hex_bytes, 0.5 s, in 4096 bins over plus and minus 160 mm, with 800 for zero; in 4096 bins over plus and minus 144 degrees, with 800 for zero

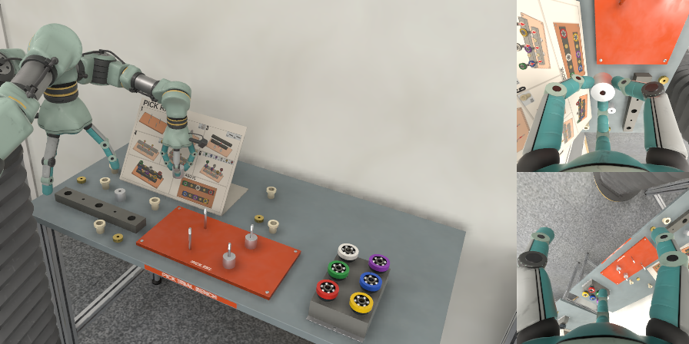R -338 525 850, 0 100 0, 24 0 97, 142, tips 0 -82 147, 71 41 147, -71 41 147. L -197 800 1320, 0 100 0, 6 0 -100, 30, tips 0 23 146, 19 -11 146, -20 -12 146. Base. Camera 971, 3 52 86, 100 -6 0

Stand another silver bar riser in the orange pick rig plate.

7FC7FE801800800800000800800800800800800800800800BADB817AB7FD80194FE3F800800800800800800800800800800800800
